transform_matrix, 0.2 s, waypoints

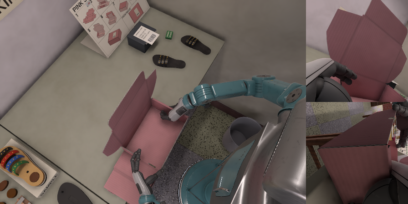R 475 -123 824, 64 -9 -77, 5 100 -8, 5, tips 15 37 124, 21 57 125, 4 58 125. L 410 111 887, 9 -97 -25, -98 -4 -21, 96, tips 21 17 121, 22 -106 124, 4 -106 125. Base. Camera 318 219 1818, 22 -32 -92, -85 -53 -1
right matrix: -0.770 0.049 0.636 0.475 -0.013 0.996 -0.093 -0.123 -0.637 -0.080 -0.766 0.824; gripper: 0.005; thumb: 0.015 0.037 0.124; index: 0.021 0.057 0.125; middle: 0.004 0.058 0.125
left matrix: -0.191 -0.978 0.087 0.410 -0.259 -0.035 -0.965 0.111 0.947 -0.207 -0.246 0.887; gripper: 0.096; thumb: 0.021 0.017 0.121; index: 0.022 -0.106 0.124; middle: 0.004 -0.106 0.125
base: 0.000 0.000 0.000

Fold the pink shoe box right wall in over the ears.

right matrix: -0.747 0.056 0.663 0.476 -0.017 0.994 -0.103 -0.127 -0.665 -0.089 -0.742 0.808; gripper: 0.000; thumb: 0.016 0.048 0.120; index: 0.020 0.052 0.123; middle: 0.004 0.054 0.123
left matrix: -0.204 -0.975 0.092 0.413 -0.265 -0.035 -0.964 0.110 0.943 -0.221 -0.251 0.884; gripper: 0.094; thumb: 0.009 0.007 0.124; index: 0.021 -0.106 0.124
